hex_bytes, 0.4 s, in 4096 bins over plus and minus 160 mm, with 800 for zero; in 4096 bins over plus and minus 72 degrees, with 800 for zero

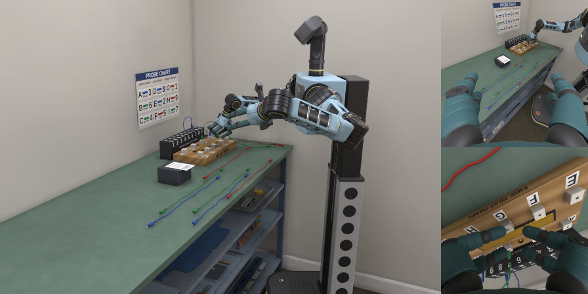R -18 576 2131, -37 92 16, -74 -19 -64, 20, tips 19 -18 109, 19 18 109, -19 19 109, -19 -19 109. L 91 293 1298, -31 40 86, 94 0 33, 112, tips 19 66 131, 19 -66 131, -19 -66 131, -19 66 131. Base. Camera 685, 0 28 96, 100 0 0

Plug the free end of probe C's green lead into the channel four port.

8152F78968BB8CDAA1CFF800800800800800800800800800800800800804803803800800800000800800800800800800800800800800800800800800800
